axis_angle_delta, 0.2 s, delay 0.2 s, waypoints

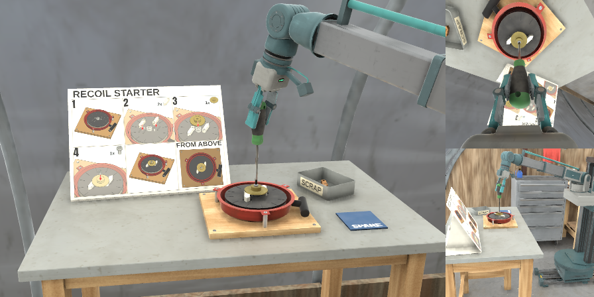R 858 470 1097, 26 19 -95, -61 80 -1, 32. Camera -147 705 1341, 95 -14 -29, -15 -99 1

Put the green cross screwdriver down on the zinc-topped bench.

position: 0.0 0.0 0.4; rotation: 0.01 0.06 1.00 8.4; gripper: 0.0
